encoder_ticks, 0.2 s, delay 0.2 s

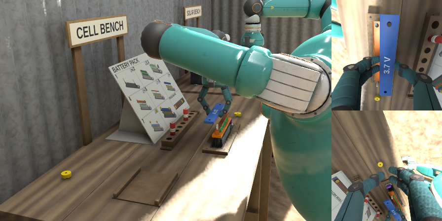R joints 124 103 -89 121 -68 92 50, 379 -342 1043, 0 0 -100, -99 11 0, 8, tips 0 -13 146, 12 12 147, -12 12 147. L joints 120 32 -83 102 -78 81 110, 385 -63 952, 0 0 -100, 96 27 0, 27, tips 0 23 145, 12 -21 146, -12 -21 146. Torso joints 437. Base. Camera -141 905 1322, 58 -76 -31, -80 -59 -4
3455,3216,1034,3428,1273,3097,2619,8,0,-13,146,12,12,147,-12,12,147,3416,2406,1105,3207,1164,2967,3304,27,0,23,145,12,-21,146,-12,-21,146,437,0,0,2048

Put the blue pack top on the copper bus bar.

3455,3215,1034,3427,1273,3097,2620,8,0,-14,146,12,12,147,-12,11,147,3419,2387,1101,3238,1160,2960,3359,12,0,7,140,12,-9,143,-12,-9,143,437,0,0,2048
